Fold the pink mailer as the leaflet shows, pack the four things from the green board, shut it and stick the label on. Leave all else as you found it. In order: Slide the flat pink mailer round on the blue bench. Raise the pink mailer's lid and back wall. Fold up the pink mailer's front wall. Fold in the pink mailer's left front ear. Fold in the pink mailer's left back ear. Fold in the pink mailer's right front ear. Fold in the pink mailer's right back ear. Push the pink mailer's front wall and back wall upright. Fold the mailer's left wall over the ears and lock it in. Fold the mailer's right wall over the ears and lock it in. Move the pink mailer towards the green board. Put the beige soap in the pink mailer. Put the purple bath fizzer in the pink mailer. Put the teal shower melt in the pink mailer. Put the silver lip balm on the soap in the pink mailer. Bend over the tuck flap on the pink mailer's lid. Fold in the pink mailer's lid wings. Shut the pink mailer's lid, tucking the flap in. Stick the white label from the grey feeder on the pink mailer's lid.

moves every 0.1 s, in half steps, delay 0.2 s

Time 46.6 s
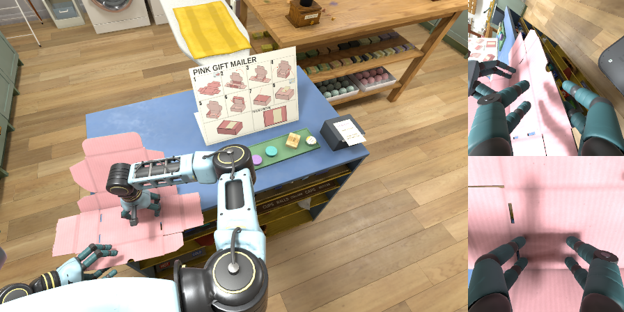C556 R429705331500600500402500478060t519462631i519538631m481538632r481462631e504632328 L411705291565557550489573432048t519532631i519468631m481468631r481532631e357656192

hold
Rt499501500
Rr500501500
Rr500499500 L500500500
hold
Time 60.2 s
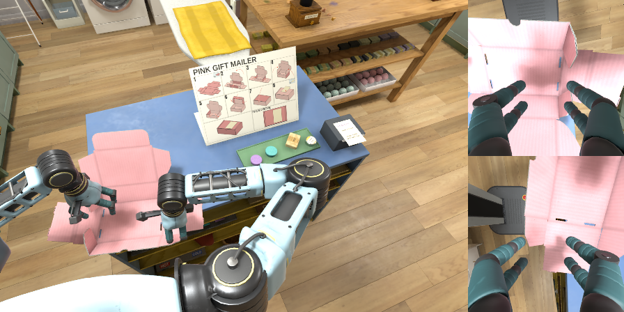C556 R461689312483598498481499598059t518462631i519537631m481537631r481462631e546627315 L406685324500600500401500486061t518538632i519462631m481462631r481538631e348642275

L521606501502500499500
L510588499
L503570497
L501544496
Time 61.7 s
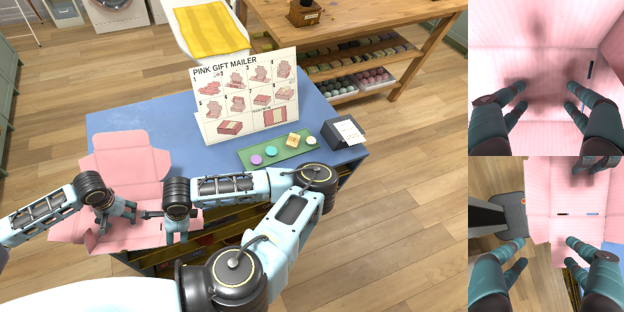C556 R462689311483598498487500599059t518462631i519537631m481537631r481462631e547627314 L411706325500600501401500487061t518539631i519462631m481462631r481537631e354649274

hold
Lt501498501
Lr500502501
hold
R499508498t500505500i500495500m500495500r500505500 Lm500498500
R501526496
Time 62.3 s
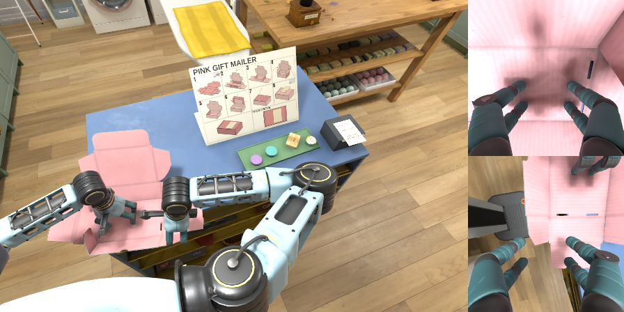C556 R461689311483598498487500599059t518462631i519537631m481537631r481462631e547627314 L412705325500600501401500488061t519539631i519462631m481462631r481538631e354649274

R503546491t500505500m500495500r500505500 Lt500497500r500502500
R506562481t500503500i500495500m500495500r500505500
R506566479t500510499i500485498m500485498r500515498e501520491
R506564481t500504499i500494499m500494499r500506499e499520492
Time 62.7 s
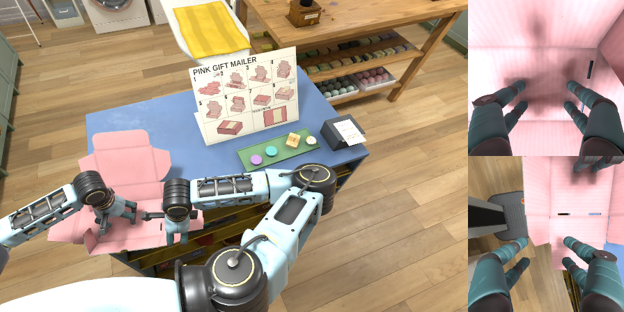C556 R462692311483598498487500599051t518466631i519534631m481534631r481466631e547628313 L411705325500600501401500488061t519539631i519462631m481462631r481538631e354649274

R504550499501500502500t500499500i500502500m500502500r500498500e501510496 Li500500501
R501528521501500504500t500496501i500507501m500507501
R496508546500500506500t500498501
R491486562501500508500 Lm500498500
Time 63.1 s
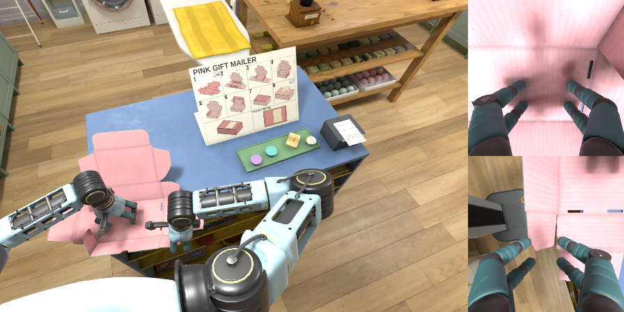C556 R463701308483598497487500599041t518469630i519526630m481526630r481474630e547632312 L411705325500600501401500488061t519538631i519462631m481462631r481537631e354649274

R480476568499502511500t501504500 Lr500502500
R464472564501502515500t501507500
R448476553500502519500t501509499 L499516496r500499500
R432480537499502523500t502510499 Li500496501r500498500
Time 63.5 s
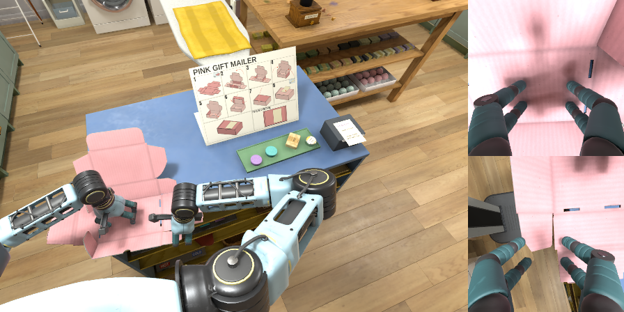C556 R462701315479598497486500599054t518461631i519531631m481531631r481468631e547630312 L411705325500600501401500487059t519538631i519463631m481461631r481540631e354649274

R420486520499502523500t502512499 Li500493501
R415496503499504521500 Lt500496500i500490501m500499500r500497500
R414508488t502511500 Li500487502
R418520474501504510500 Li500486502r500497500
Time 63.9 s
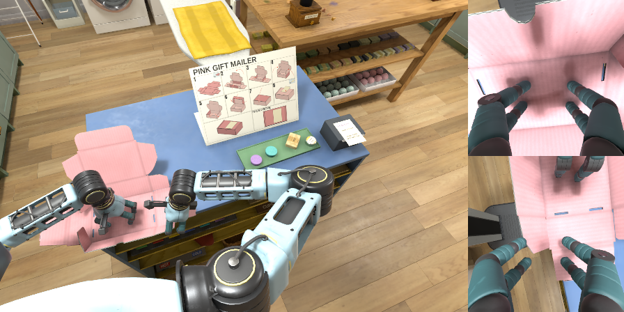C556 R455698321469595495485501599051t518464631i519531631m481531631r481468631e545630314 L411705325500600500401500487053t519539631i519470631m481462631r481540631e354649274

R432524472 Lt500496501i500484502
R453518480 Li500482501r500497500
R489508493e492502502 Li500481501
R532498506501504497500t502506500 Li500481500m500500501r500499500
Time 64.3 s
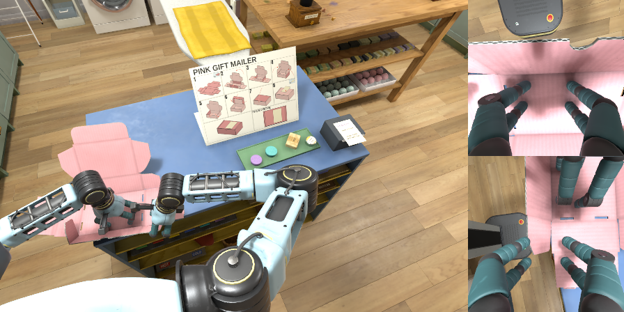C556 R443699318463593494485501599047t518469631i519531631m481531631r481468631e538635317 L411705325500600500401500487052t518538631i519470631m481462631r481539631e354649274

R566492516502504493500 Lt501495500i500483500m500501500r500501500
R593492520502504487500t501503500
R605494533502502487500t499498500
R608496553t499495500 Lt500495500i500505500m500506500r500495500
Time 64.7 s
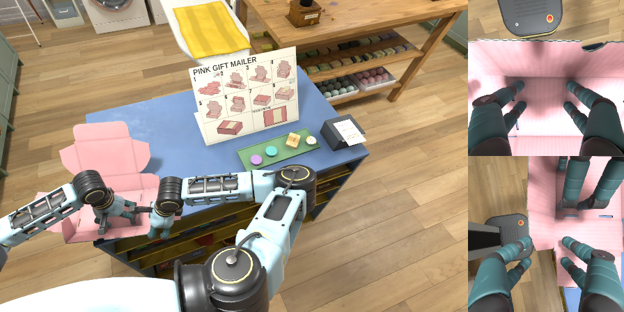C556 R445700317463593495486500599042t520473631i519531631m481531631r481468631e540634316 L411705325500600500401500488065t518538631i519457631m481460631r481537631e354649275

R602500574502500493500t499495500 Lt500489499i500519500m500516499r500484498
R591502590500500494500t499496500 Lt500482497i500531497m500527496r500474495
R567506600501500491500 Lt500480496i500534495m500529494r500473493
R533510607502500487500 Lt500491498i500527496m500514497r500490497
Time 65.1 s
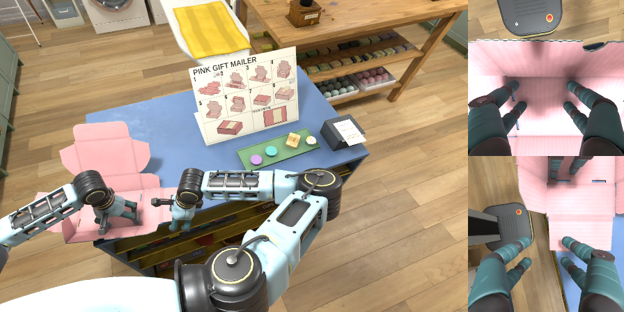C556 R461699324468595496487500599045t519470631i519531631m481531631r481468631e551628310 L411706325499600500401500488069t519538631i519453631m481462631r481535631e354649275

R503514613503500482500e447504549 Lt500504501i500513499m500497501r500505502
R486516616503500478500e428508562 Lt500519503i500486503m500476504r500525505
R470514596504500480500e423512559 Lt500522504i500480504
R453510555 Lt500524503i500477503m500478503r500522503
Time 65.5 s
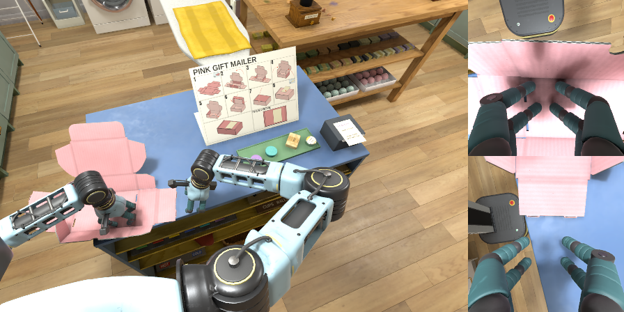C556 R469701343475597496486500599047t519468631i519531631m481531631r481468631e547627314 L412706325501600500401501487027t519522628i519478628m481483628r481517628e354649274

R439504514 Lt500519501i500479501m500484501r500518501
R434500486 Lt500516500i500479500m500487500r500514500
R449494466 Li500479500r500511500
R472486452501500504500 Lt500504500i500480500m500490500
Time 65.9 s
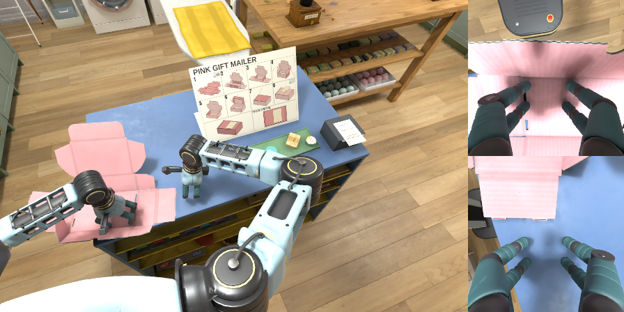C556 R464703352482598497486500599047t519468631i519531631m481531631r481468631e539628319 L411706325500600500401500487055t519540631i519469631m481466631r481536631e354649274

R491482440501500508500 Lt500500501i500480500
R495482434499500511500 Lt500496501i500480500m500494501
R486484433496500514500 Lt500494501i500479500m500501501r500505501
R474488439495500518500 Lt500493500m500506501
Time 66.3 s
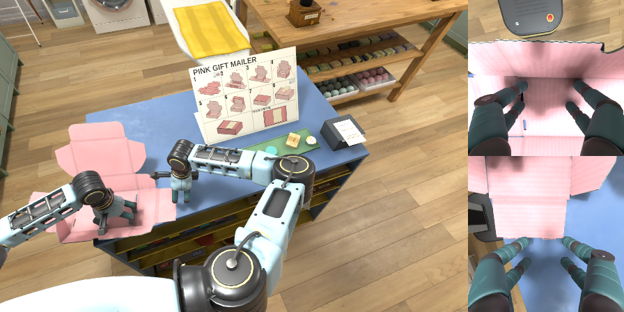C556 R458701346481598498486499599047t519468631i519531631m481531631r481468631e538629320 L411706325500600501401500488068t519549631i519465630m481456631r481540631e354649274

R458488450496500520500 Lt500493500i500481500m500508500r500495500
R447490461497500522500 Lt500493500m500510500r500493500
R437494474496500520500e480510509 Lt499493500m500510500r500493500
R431500489497500518500 Li500488499m500508500r500494500
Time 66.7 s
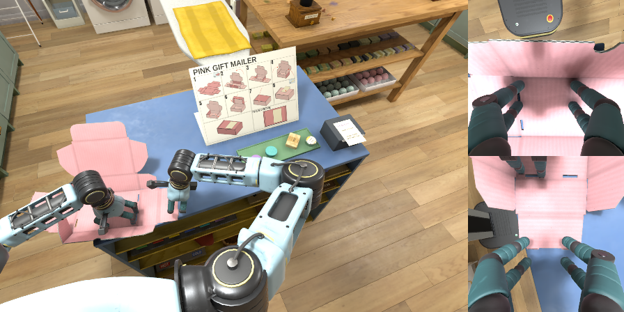C556 R454699335472596497487499599047t519468631i519531631m481531631r481468631e541630317 L411706325500600500401500488068t519542631i519458631m481457631r481543631e354649274

R430508504 Li500490499
R431514514 Lt500497500i500493499
R443516519 Li500494499
Li500496499m500506499r500496500
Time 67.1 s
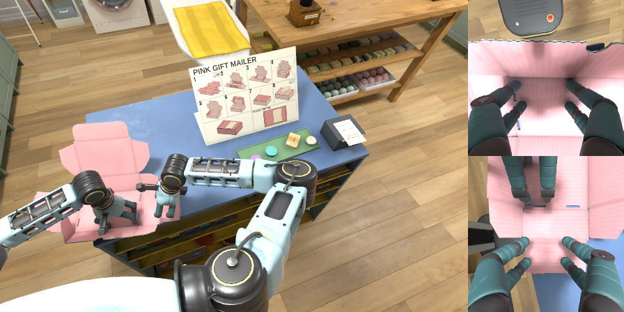C556 R445698333464593495487500599047t519468631i519531631m481531631r481468631e537632319 L411705325500600500401500487068t519538631i519454632m481461631r481539631e354649274

R499502509 Li500498500
R538494507 Li500499500m500507500
R567490505501500497500 Li500501500
R583492509501500491500 Li500503500
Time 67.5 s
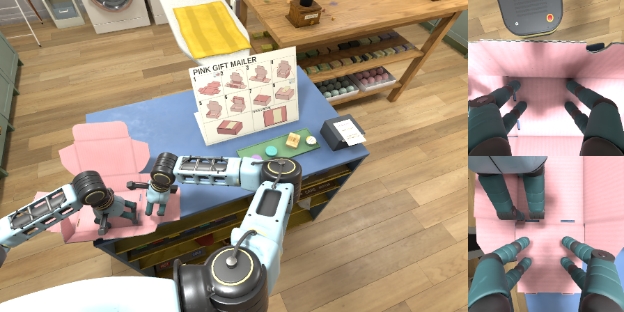C556 R438700336463593495487500599047t519468631i519531631m481531631r481468631e531634321 L411706325500600501401500487068t519538631i519454631m481462630r481538631e354649274

R583496504497498499500 Lt499498500i500504500
R577498498495492516500 Lt499498501i500505501m500502501
R568500488490488541500 Li500506500
R559500481490484558500 Lt500497501i500507500m500501501
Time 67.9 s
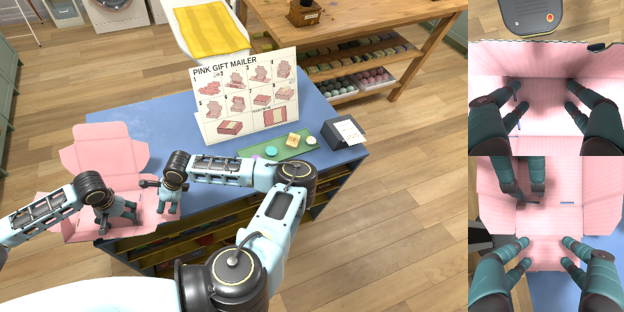C556 R449699337465594496487499599047t519468631i519531631m481531631r481468631e539631318 L411706325500600501401500487068t519539631i519455631m481465630r481538631e354649274

R548500484492488558500 Li500508500m500500501
R531500492494492540500 Lt500496501i500508501m500499501
Lm500498501
Lt500495500i500507500m500497501r500501500
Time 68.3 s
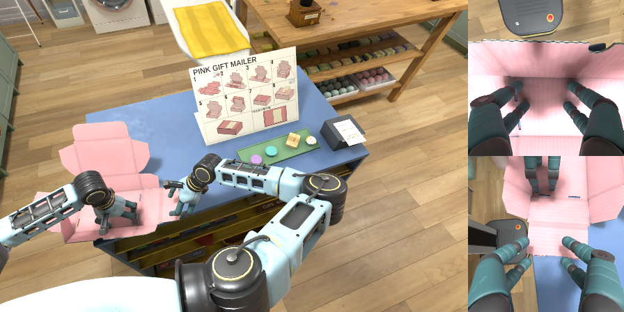C556 R459699334442580487479500598047t519468631i519531631m481531631r481468631e554629305 L412705325500600501401500487065t518540631i519459631m481466631r481536631e354649274

Li500508500m500496501r500502500
Lt500494500m500495501
Li500508500m500495501r500502500
Rt500496501i500504501m500504501r500496501 Lm500494501r500502500
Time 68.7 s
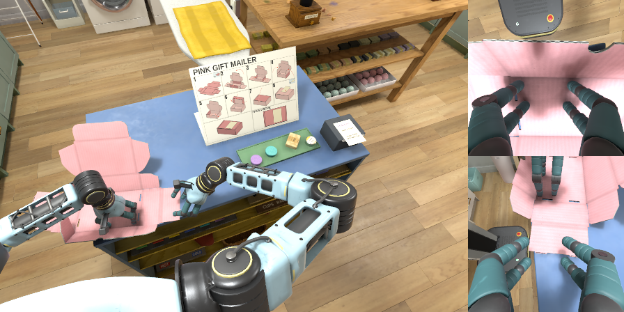C556 R460698334437577486478500598047t519468631i519531631m481531631r481468631e555629305 L412705325500600500401500487063t519539631i519460631m481466631r481536631e354649274

Rt500480501i500520501m500520501r500480501
Rt500461496i500538496m500542495r500462496 Lt500494500m500493500
Rt500449485i500551487m500553485r500449487
Rt500456481i500545483m500546481r500456483 Lm500492500
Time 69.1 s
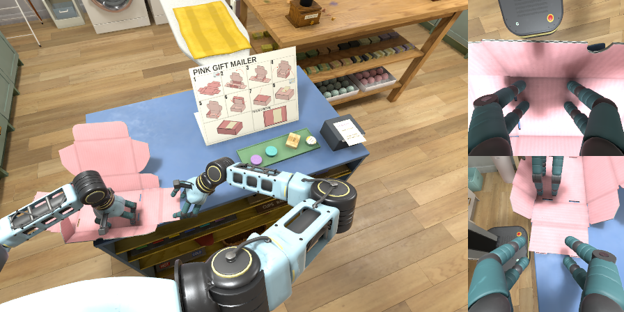C556 R460698334437577486478500598068t519457632i519541632m481541633r481459632e555629305 L411705325500600501401500487060t519539631i519462631m481465631r481538631e354649274

Ri500529485m500529483r500471484
Ri500516489r500484489
hold
Rr500496497 Lt500494500i500505500
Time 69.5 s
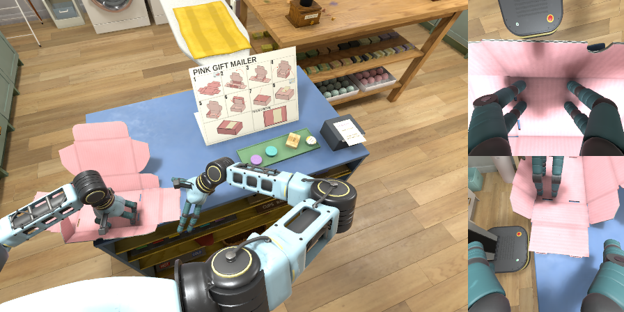C556 R460698334437577486478500597112t518406614i519591616m481592615r481409616e555629305 L411705325500600500401500487060t519539631i519462631m481460631r481538631e354649274

R490500501503502489500t500513508i500488507m500487508r500512507
R477500506506504467500r500513508e468498538
R463500510509508444500m500487509e437500565 Lm500498500
R453498517512510429500t500511507i500490506m500488508r500511507 Lm500499501
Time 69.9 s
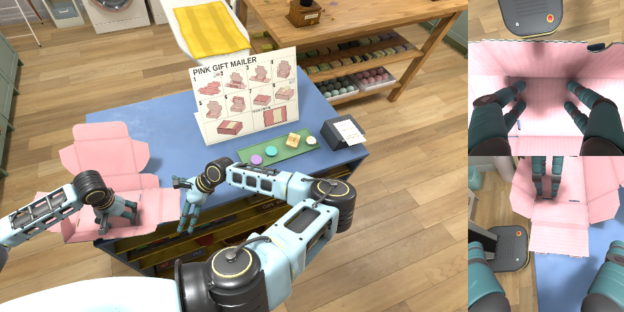C556 R459699334439578486478500598112t518412618i519589617m481588617r481411617e555629305 L411705325500600500401500487060t519539631i519462631m481460631r481538631e354649274

R450500521516512421500t500505503i500496503m500496503r500504503 Lt500493500
R451502523516514421500t500506504i500491505m500491504r500509505 Li500505501
R456506521516512432500t500504502i500495503m500496502r500506503 Lm500500501
R467512515514510445500t500505502i500491504m500490504r500510504
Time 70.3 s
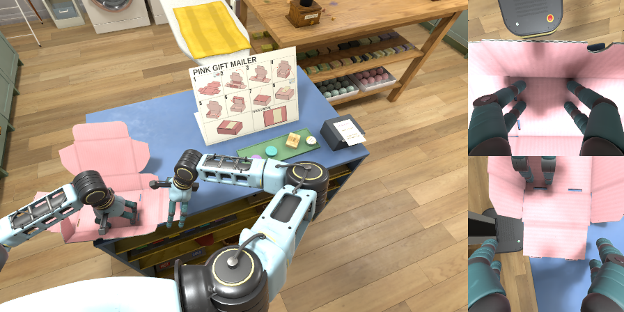C556 R453699336470595492482502598112t518423625i519579624m481577625r481422624e543629316 L411705325500600500401500487060t519538631i519463631m481460631r481538631e354649274

R477520507509506463500t500513505i500480507m500479507r500521507 Lm500501500
R489530504t500501500i500497501m500498501r500502501 Lm500502500
R494536502t500510505i500484506m500486505r500515506 Li500504500
R499536498t500494498i500509497m500511496r500490497 Lm500503500
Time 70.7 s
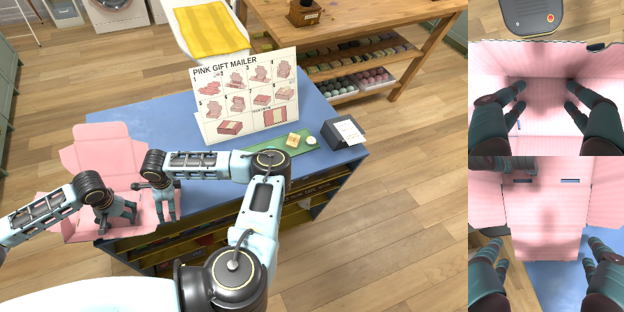C556 R449702339497600500488500599112t519432629i519566629m481563630r481436630e525631325 L411705325500600500401500487060t519538631i519462631m481460631r481538631e354649274

R500530500
R499518498t500493497i500511496r500489496 Lm500503500
Lm500504500
Rm500502499
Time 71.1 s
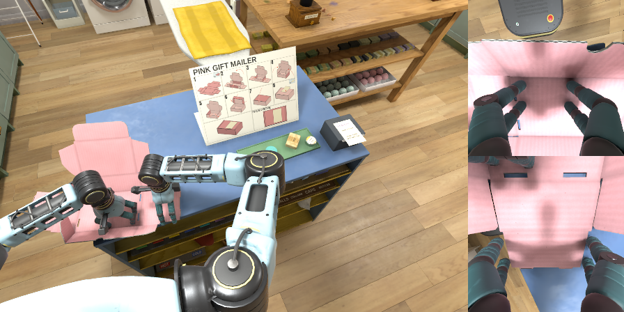C556 R449707339500600500488500599112t518428627i519571628m481570628r481429628e522633325 L411705325500600500401500487059t519538631i519463631m481460631r481538631e354649274

hold
Lm500505500
Li500503501
Rt500504503i500495503m500497502r500505503 L499510498
L499500496m500506500
Rt500505503m500497502 L499490496r500500501
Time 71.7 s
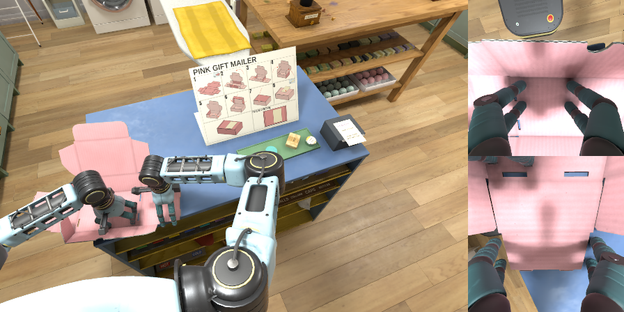C556 R449707339500600500488500599112t518428628i519572628m481572627r481428628e522633325 L411705325500600500401500487059t519538631i519463631m481461631r481538631e354649274

Rt500501500m500496502 L499478496i500502500
R508502493500498500500t500505502i500494502m500496502r500506502 L499474496t500501500m500499500r500499500
R525502486t500508503i500490504m500492503r500510503 L498478492500498500500t500505500i500498500m500497500r500500499
R541502478500496500500e535490493 L497488490500496500500i500497500
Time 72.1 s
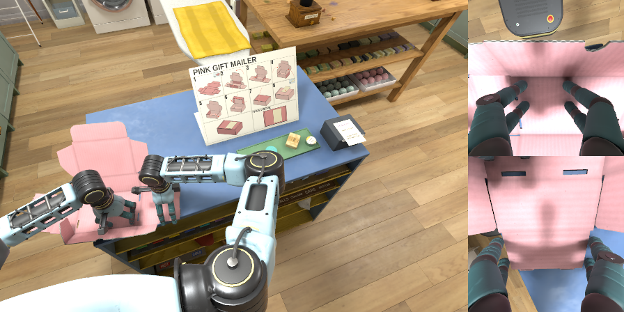C556 R449707339499600500488499599112t518430629i519570629m481570629r481432630e522633325 L411704325500600500401500487051t519532631i519465632m481466631r481538632e353649274

R552502472499494498500i500489504m500491503 L496496489t500504500
R557502469i500488504 L496498487500494500500
R557502469497494499500 L496500487500494500500m500499500
R557504469497494499500 L496500487500494500500
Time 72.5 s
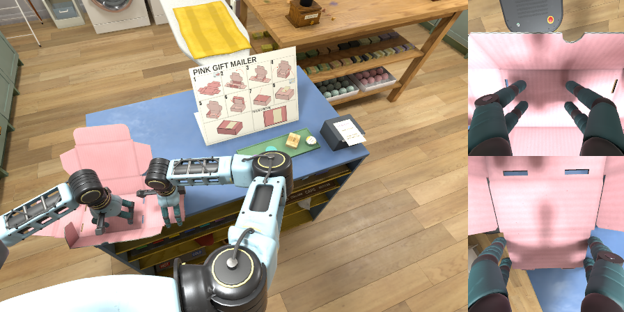C556 R454707336499600501486499599112t519433631i519569629m481569629r481435631e526632324 L411702323500600500401500486059t519537631i519463632m481463631r481538631e352648274

R557504469497494499500 L496500487
R548504474 L496500489500496500500
hold
R518504490
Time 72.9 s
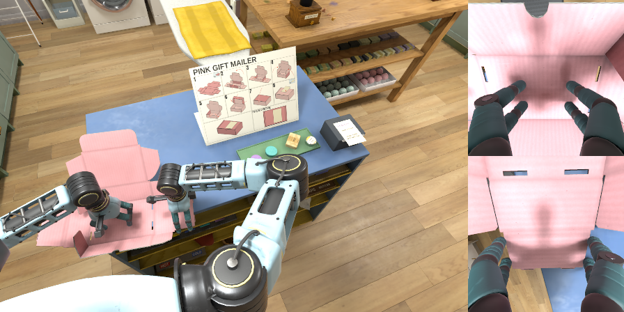C556 R462707332499600501483499599112t519433631i519569629m481568629r481435631e534631321 L410702322500600501401500483059t519538631i519462632m481462631r481538631e351649273

hold
hold
L499500498
hold
hold
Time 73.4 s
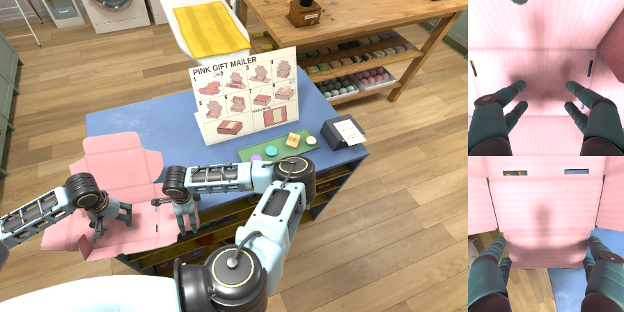C556 R465707330500600501482499598112t519433631i519569629m481568629r481435631e538630319 L410702321500600500402500482059t519538631i519462632m481462631r481538631e351649272

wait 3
Rt500502501i500494503m500496502r500503502 L499508496500498500500
R501502497t500501500i500499500m500500501r500499500 L496518495500496500500
R501500497500498500500t500498499i500502499m500502499r500498500 L494530496
R501494497t500496497i500504497m500504497r500496498 L496532495
R499486498t500494496i500505497m500506496r500492495 L497524497
R498478501t500495497i500504498m500506496 L499516496
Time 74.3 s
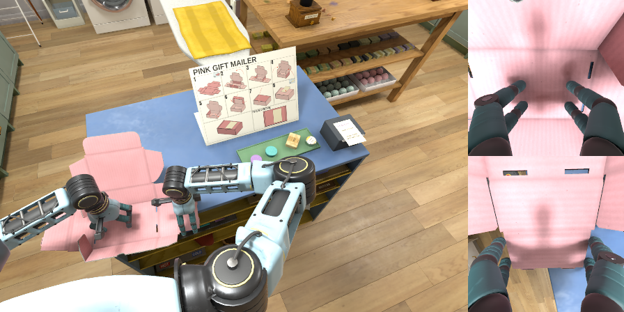C556 R465707330500600501482499598112t519432630i519571628m481570629r481433631e538630319 L409705321500600500402500480059t519538631i519462632m481462631r481538631e351650271

R495468504498498501500i500501499m500502499
R493460504
R495466504499496498500 Lr500500501
Li500499500m500499500
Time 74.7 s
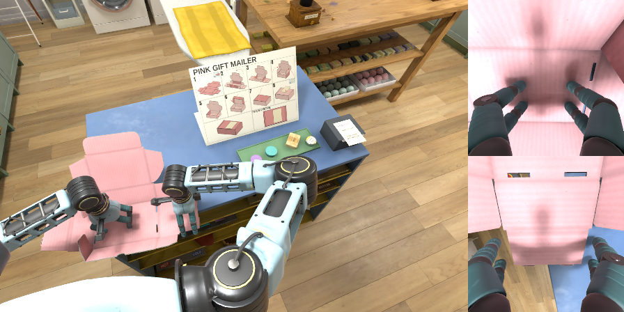C556 R465704331499600501481499598112t519426626i519575626m481575626r481427627e538629319 L409706321501600500402501480060t518538631i519462631m481462631r481538631e351650271

hold
R498498501500500500500
hold
hold
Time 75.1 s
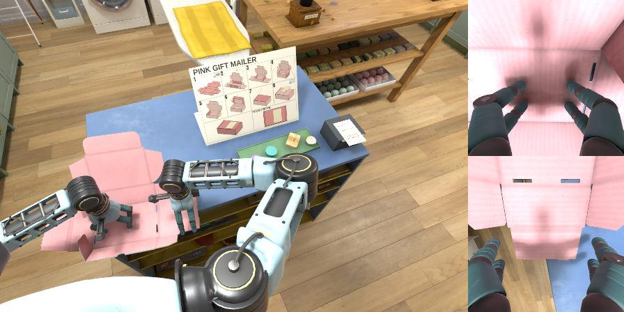C556 R465700331500600500479500598112t519426626i519574626m481574626r481426626e538628320 L409706321500600500402500480060t519538631i519462631m481462631r481538631e351650271

R509500470511500509500t500505503i500496503m500495503r500505503
R517502442525498517500t500511505i500490505m500489505r500511505 Lt500501501r500499501
R524504414534496527500t500511504i500489504m500489504
R523504404537496530500t500510502i500489503m500490503r500510503 Lm500499501
R504502415533496529500t500513500i500488501m500487501r500513501e549508450 Li500499501
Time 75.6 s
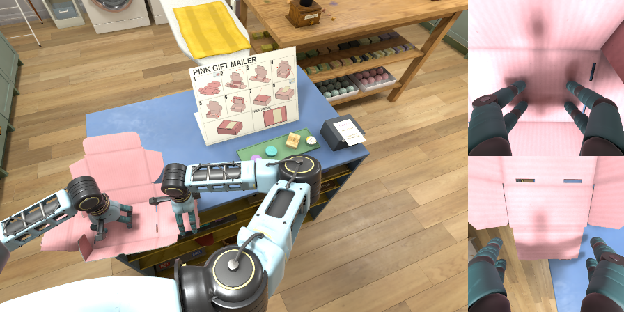C556 R466701327495600507480492598112t519433630i519569629m481568629r481432629e544628316 L409706321500600500402500480060t519538631i519462631m481462631r481538631e351650271

R478502432529496524500t500512500i500487500m500486500r500513500e518518477
R454500462521496518500t500512500i500488500m500488500r500512500 Lr500499500
R444498489515498514500t500513500i500488500m500488500r500511500
R452484516509498510500t500513500i500488500m500488500r500512500 L497516497500500500500
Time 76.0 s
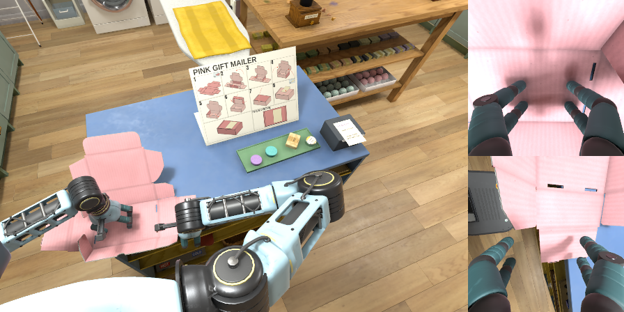C556 R467701315482596523480473594094t519446631i519556631m481556631r481444631e550629310 L409705321500600501402500480060t518538631i519463631m481463631r481538631e351650271

R464468533505498509500t500512500i500488500m500488500r500512500 Lm500498501
R476458542499496509500t500510500i500488500m500488500r500511500 Lm500498500
R477458545492496509500t500501500i500494500m500494500r500506500
R467470547484496509500t500504500i500494500m500494500r500506500
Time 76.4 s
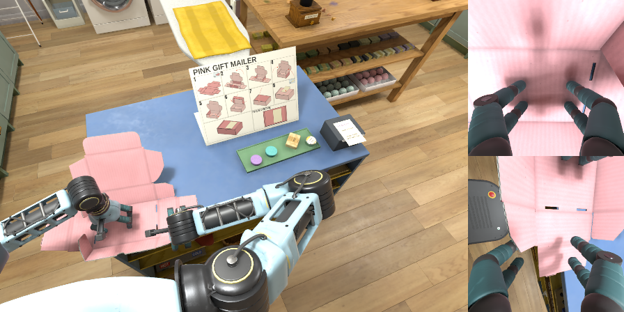C556 R460699316475592529481466592063t518462631i519541631m481541631r481459631e547631312 L409705321500600500402500480060t518538631i519462631m481462631r481538631e351650271

R454482545477496512500t500511498i500484498m500484498r500516498
R440494534470496516500t500521495i500472493m500472493r500528493 Lm500498500
R429502521466494518500t500520495i500473492m500473492r500527492
R425510502465496516500t500496501i500507501m500508501r500493501e451510531
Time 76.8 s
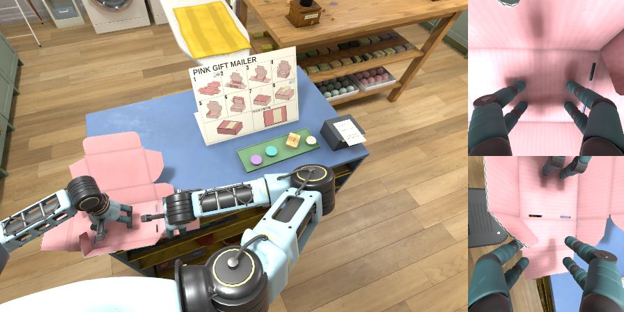C556 R455695322471593523480471594052t518465631i519533631m481533631r481466631e546628314 L409705321500600500402500480060t518538631i519462631m481462631r481538631e351650271

R425516484466498511500t500488503e443516531
R431528468468500504500t500484504i500519505m500519505
R440534459471500501500t500490502
R458528463480500498500
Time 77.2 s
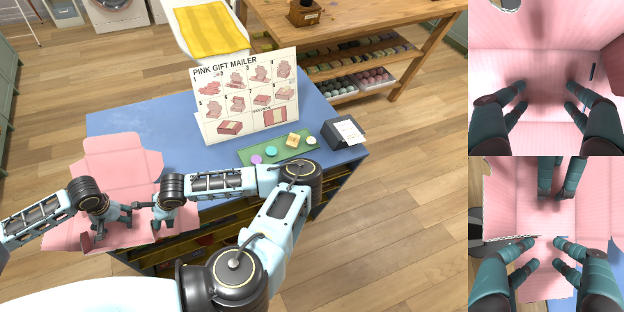C556 R445696324463593505480487597034t518472630i519523629m481523629r481477629e539630318 L409705321500600500402500480060t518538631i519462631m481462631r481538631e351650271

R483516474 Lr500499499
R522502489 L499516498t501502500
R559492502499500496500t501500500 Li500499501
R588490511501500491500t500501500 Lr500501500
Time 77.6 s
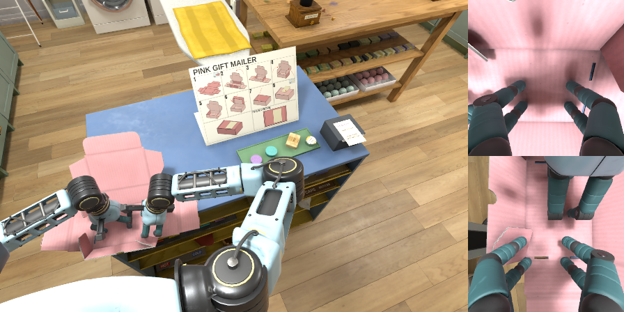C556 R437700318463593493480499598052t518464632i519532631m481531631r481468631e532633321 L409705321500600500402500480060t518538631i519462631m481462631r481538631e351650271

R602492521502500487500t500502500
R604498540t500502499 Lt500502500
R600500562501500491500t500503499
R591502579502500493500t500503499e549468469
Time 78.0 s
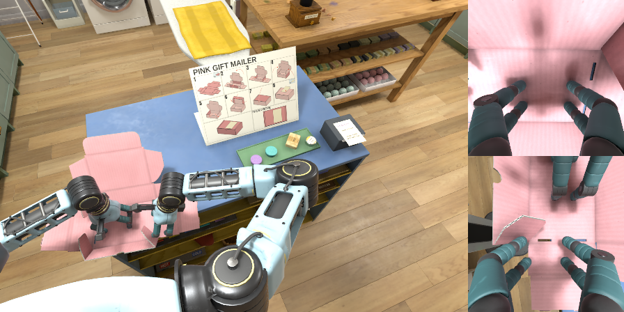C556 R450699320467594494480500598051t519465632i519532631m481531631r481468631e543629316 L409705321500600500402500480060t519538631i519463631m481462631r481538631e351650271

R576502591502500493500t500502500e529470484 Li500497501r500501501
R545506599503500489500 Lt500501501
R513512605503500484500
R488516611504500480500
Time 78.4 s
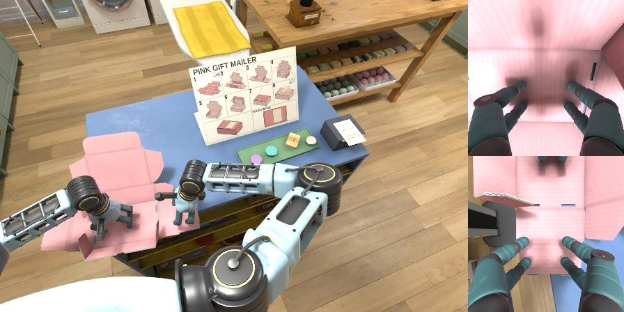C556 R463699330470595494480500598048t519467631i519532631m481531631r481468631e549625312 L409705321501600500402501480060t519539631i519463631m481462631r481538631e351650271

R474516607505500477500 Li500496500m500501500
R457512573
R442506529 L497516497
R434502492
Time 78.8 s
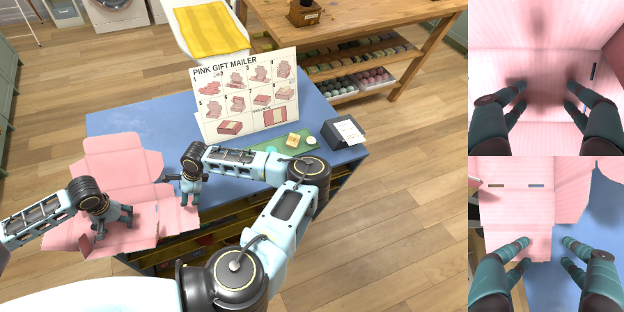C556 R463702348480598495479500598048t519468631i519532631m481531631r481468631e539626320 L409705321500600500402500480060t519539631i519463631m481461631r481538631e351650271

R440496471502500499500 Lm500502500
R462490456501500502500 Li500496501
R484484444500500506500
R496484436499500509500e531494486 Li500495501m500503500
